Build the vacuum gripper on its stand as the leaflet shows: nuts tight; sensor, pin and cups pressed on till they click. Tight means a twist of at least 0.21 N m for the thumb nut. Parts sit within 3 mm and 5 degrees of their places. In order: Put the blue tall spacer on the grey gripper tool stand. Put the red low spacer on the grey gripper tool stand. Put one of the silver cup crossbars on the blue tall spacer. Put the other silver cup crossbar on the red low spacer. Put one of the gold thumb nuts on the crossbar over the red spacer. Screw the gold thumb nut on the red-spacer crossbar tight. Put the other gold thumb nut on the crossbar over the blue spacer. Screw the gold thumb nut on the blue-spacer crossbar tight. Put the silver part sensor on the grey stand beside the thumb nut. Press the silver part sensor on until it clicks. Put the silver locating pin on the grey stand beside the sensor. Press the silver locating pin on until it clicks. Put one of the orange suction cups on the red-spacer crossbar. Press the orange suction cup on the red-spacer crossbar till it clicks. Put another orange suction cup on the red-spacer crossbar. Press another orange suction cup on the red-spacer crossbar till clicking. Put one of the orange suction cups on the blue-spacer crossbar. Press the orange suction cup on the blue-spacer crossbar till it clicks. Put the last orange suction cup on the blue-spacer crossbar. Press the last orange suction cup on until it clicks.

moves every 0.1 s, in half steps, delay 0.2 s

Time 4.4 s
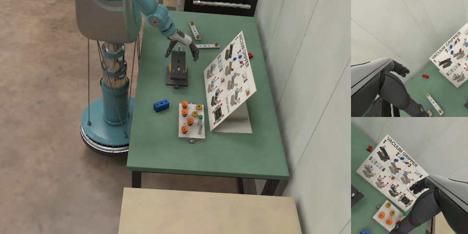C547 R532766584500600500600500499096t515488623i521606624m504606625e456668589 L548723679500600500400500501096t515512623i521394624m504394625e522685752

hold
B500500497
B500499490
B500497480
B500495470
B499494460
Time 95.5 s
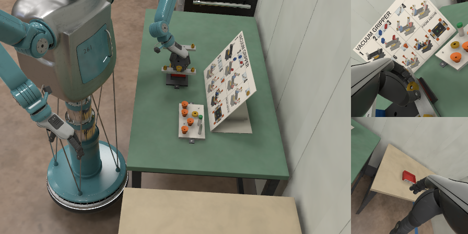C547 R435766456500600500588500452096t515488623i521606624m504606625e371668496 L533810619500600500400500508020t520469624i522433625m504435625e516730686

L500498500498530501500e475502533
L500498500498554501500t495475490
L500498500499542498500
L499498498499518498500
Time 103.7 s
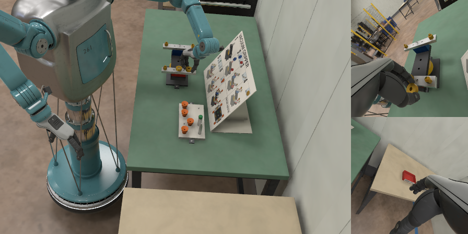C547 R435766456500600500588500452096t515488623i521606624m504606625e371668496 L545802610500600500567500426022t515472624i521436625m504435625e529729645

L484476579501422502500t500488497i500506498m500506498
L483478577501422502500
L483480577500424500500
L483484577498424501500
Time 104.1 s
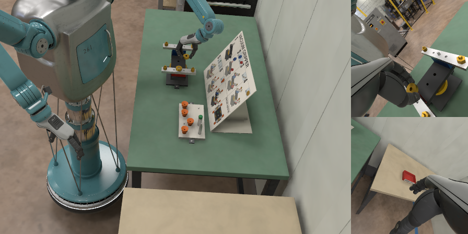C547 R435766456500600500588500452096t515488623i521606624m504606625e371668496 L541796628500600500598500480023t515472624i521436625m504435625e525727668

L483488577499424503500
L483492577499424503500
L484498576500424500500
L484508572500428500500
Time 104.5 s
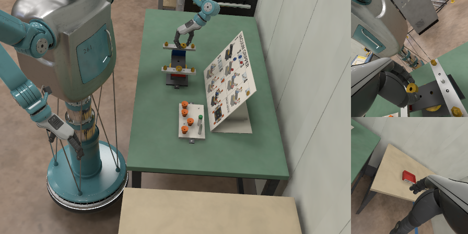C547 R435766456500600500588500452096t515488623i521606624m504606625e371668496 L538793643499600499596501529022t515472624i521436625m504435625e513727691

L487526556501446502500
L491538536501466502500
L497530515500484500500
Lt500492498i500503499m501505498
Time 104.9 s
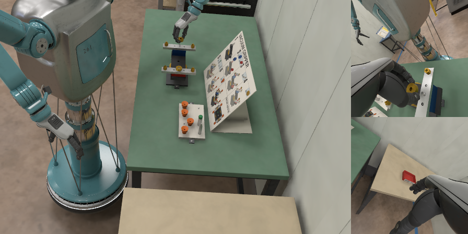C547 R435766456500600500588500452096t515488623i521606624m504606625e371668496 L535795657499600499570501571022t515472624i521436625m504435625e497728706

hold
hold
L498504501498500497500t500491498i499504499
L498510501495500496500t500489497i499505499m500506498
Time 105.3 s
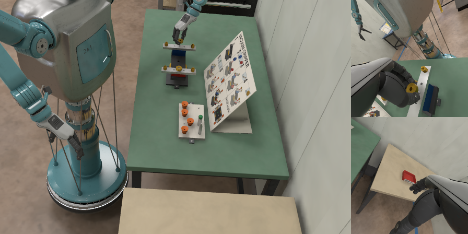C547 R435766456500600500588500452096t515488623i521606624m504606625e371668496 L535799659499600499565501576023t515473624i521435625m504434625e496728707

L498514501495500496500
L498516501
L500514500
L500512500500502500500
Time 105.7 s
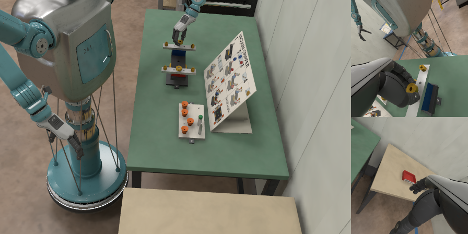C547 R435766456500600500588500452096t515488623i521606624m504606625e371668496 L534801659502600497564501576023t515472624i521435625m504434625e495728708

L500508500500508500500
L500502500500518500500
L501500502500538500500
L503500501502560499500
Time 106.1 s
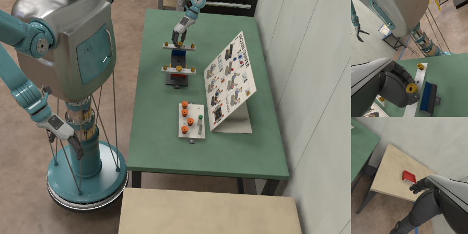C547 R435766456500600500588500452096t515488623i521606624m504606625e371668496 L534804659502600496566501575023t515472624i521435625m504434626e496728707

L503500501502586499500
L503500501502606499500e559500447
L504500500501616502500i500506498
L504500500501618502500t500487497i500507498m500507497
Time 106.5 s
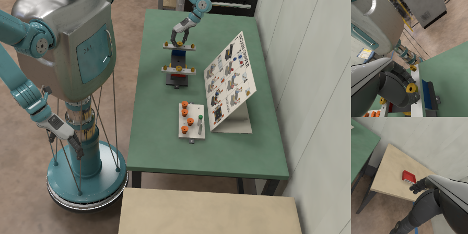C547 R435766456500600500588500452096t515488623i521606624m504606625e371668496 L535804659501600496595501532023t515472624i521435625m504434626e503729701

L503500498502618499500t501485496i500508498m500508497
L503500498502618499500t501484496i500509498e519492477
L503500498500618500500
L502500496500616500500
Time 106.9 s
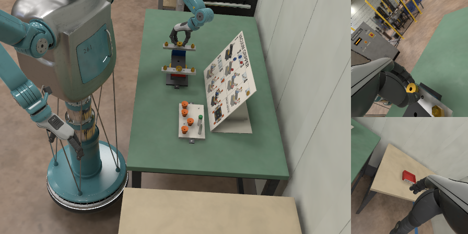C547 R435766456500600500588500452096t515488623i521606624m504606625e371668496 L535804659498600498586501449022t516472624i521436625m504435625e512729692

L501500497500616500500t500486496i499507498
L501500497500616500500t499487497m501507498e484494521
L500500496500616500500t499488497i500506498m501506498
L498502497500618500500t499489497i500505498
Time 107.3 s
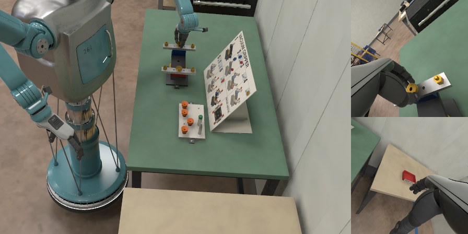C547 R435766456500600500588500452096t515488623i521606624m504606625e371668496 L536804659497600500517501401022t516472624i521436625m503435625e513728691

L498502497500618500500t499490497
L495502496500618500500m500505498
L496502498500618500500m500506498
L495502499498618501500t499487496i500508498m501507497
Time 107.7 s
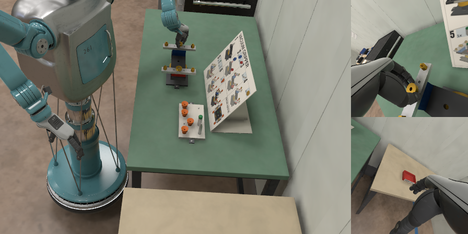C547 R435766456500600500588500452096t515488623i521606624m504606625e371668496 L536804658498600503445501417023t516473624i521435625m504435625e505728700

L494500501498618501500t499484496i500509498m501508497
L494500501497616499500t500483495i500510497m501509496
L495502503497602499500
L495502503498590501500t500485496
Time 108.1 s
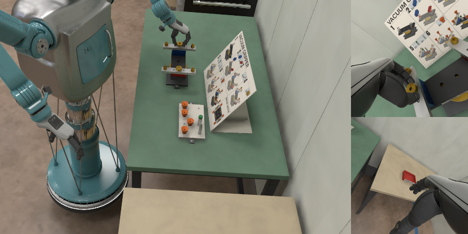C547 R435766456500600500588500452096t515488623i521606624m504606625e371668496 L535804658500600504400500498022t515471624i521435625m504434626e481730715

L498500504498574501500t500486496i499509497m500509497e481468504
L499500503497544499500
hold
Lt500488497i500507498m501508497
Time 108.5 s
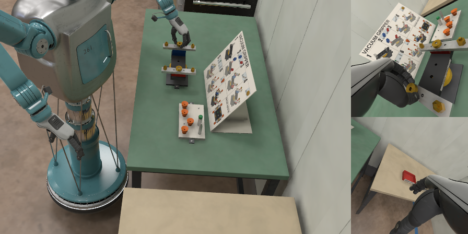C547 R436766456500600500588500452096t515488623i521606624m504606625e371668496 L534804658503600503417500556022t515472624i521436625m504434625e470724718

Lt500490498i500506499
Lt500493498i500504499m500506498
L500500504498498504500t500497500i500501500m500502500
L501498506494498506500t500500499i500499500m499499500
L501498506496494505500t500501500i500499500m500499500
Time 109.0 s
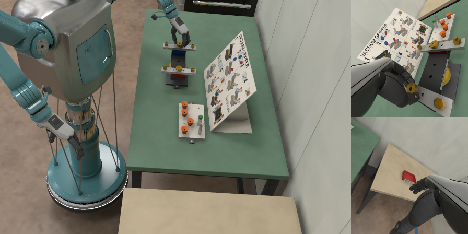C547 R435766456500600500588500452096t515488623i521606624m504606625e371668496 L534804658503600502418501558023t515472624i521435625m504434625e470723718

L500500504499482503500t500502500i499499500m500498500
L501502502501456502500t500503500i499498499m500498499
L500502500500432500500t500504500i499497499m500496499
L502500499500416500500
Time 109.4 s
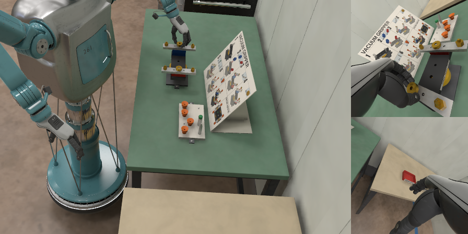C547 R435766456500600500588500452096t515488623i521606624m504606625e371668496 L534804658500600500415500553026t515473624i522432625m504432626e469723718

L502498499500400500500i500498500m500498500
L503498498500386500500i500499500
L503500498502378499500t500501500i501500500m500499500
L503500498502378499500
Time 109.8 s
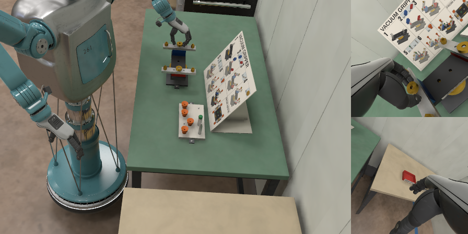C547 R435766456500600500588500452096t515488623i521606624m504606625e371668496 L534804659499600500400499497033t515477624i521429624m504428625e475728717

L502500499503378501500t500501500i500500501e621496418
L500500500501378502500i500499501
L500498500501378502500
L499502498501376502500e556492442
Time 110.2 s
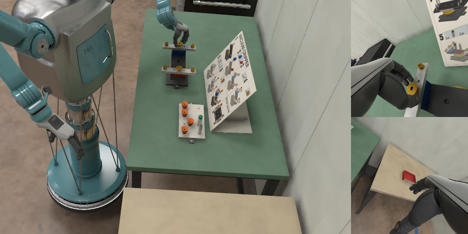C547 R435766456500600500588500452096t515488623i521606624m504606625e371668496 L535804659500600499439499421035t515478624i521429625m504427625e500729704

L498502497499376503500
L501500497499378503500
L499500498499378503500
L500500500498378501500
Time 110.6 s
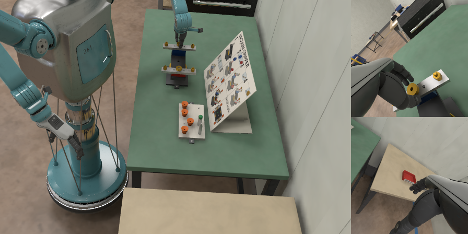C547 R435766456500600500588500452096t515488623i521606624m504606625e371668496 L535804659501600500512500401035t515478624i521428625m504427625e512728692

L500500500500378500500
L498500501500380500500
L498500501500380500500
L499500503498380501500
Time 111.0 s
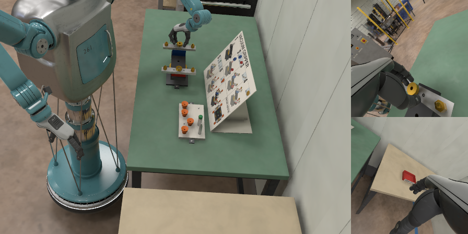C547 R435766456500600500588500452096t515488623i521606624m504606625e371668496 L535803659500600500590500457035t515478624i521428625m504427625e512729692

L499500503498380501500
L498500501499378498500
L498502501499378498500
L498500501499380498500
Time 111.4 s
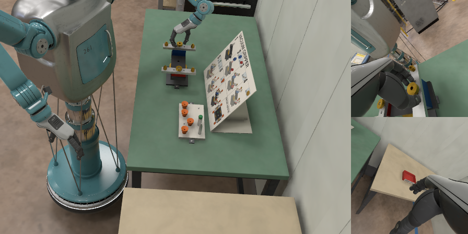C547 R435766456500600500588500452096t515488623i521606624m504606625e371668496 L535803659500600500590500543035t515478624i521428625m504427625e504730700

Re500500500 L497500499500380500500e407492555
L497500499499382498500
L496500498498392497500
L496500500499400498500
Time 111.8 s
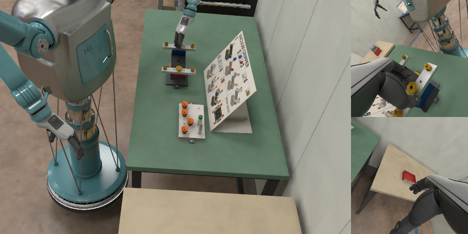C547 R435766456500600500588500452096t515488623i521606624m504606625e371668496 L535804659499600501524499597035t515478624i521428625m504427625e487728712

L498498497499426498500
L500498496497464499500
hold
hold
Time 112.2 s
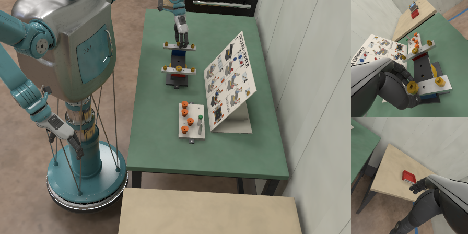C547 R435766456500600500588500452096t515488623i521606624m504606625e371668496 L535804659500600501459499591035t515478624i521428625m504427625e474724717

hold
L497500499t500496500i500505500m500504500
hold
L500500500500502500500i500505500m500504500
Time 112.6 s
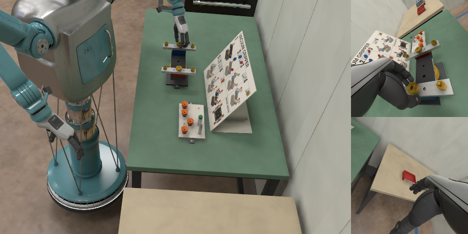C547 R435766456500600500588500452096t515488623i521606624m504606625e371668496 L535803659500600500451500587035t515478624i521428625m504427625e473723718

Lt500497500i500503500m500504500
L500500500500506500500t501496499i499505499m500501500
L500502500500516500500t501486497i499510497m500503499
L499502503502546499500i499510497
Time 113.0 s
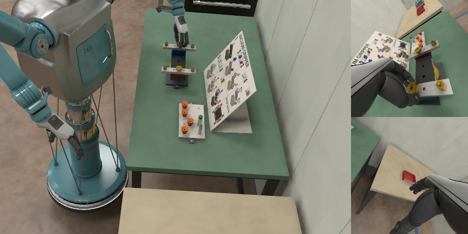C547 R435766456500600500588500452096t515488623i521606624m504606625e371668496 L535803659500600500452500588027t515474624i521432626m504432625e473723718

L501502502500576500500t500491498i500509498m500503499
L501500502500596500500t500490497i500511497m501504499
L503500501500610500500
L502500499500620500500t501488497i499512497
